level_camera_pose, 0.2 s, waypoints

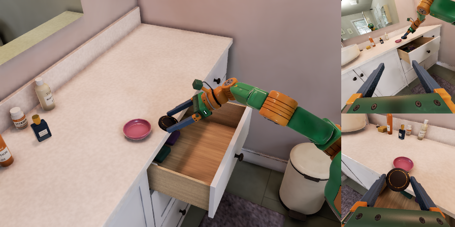R -28 670 759, -85 53 0, 0 0 100, 70. L 234 622 266, -60 21 77, 80 18 57, 80. Camera 918, -3 64 77, 100 4 0
R493668440415553500500500600070 L558656316440521577580518557080

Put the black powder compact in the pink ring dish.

R491667442414551508510501600068
